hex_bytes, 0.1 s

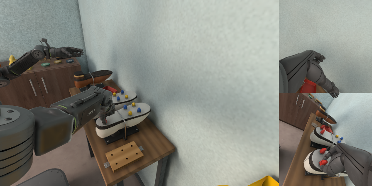R -137 457 499, 0 100 -3, -3 3 100, 3, tips 11 28 103, 15 52 105, 6 37 54, -8 34 49, -18 33 44. L -369 291 901, 93 9 -36, -36 -2 -93, 81, tips 13 10 103, 18 -89 104, 3 -89 105, -11 -90 102, -24 -88 86. Base. Camera 592, 2 53 85, 100 -3 0

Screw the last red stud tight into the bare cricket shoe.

7F88008027F9800A30FFF80E7F28058008008008008008008008008007FF80D801800800800800800800000800800800800800800800800800800800800800800800800800800
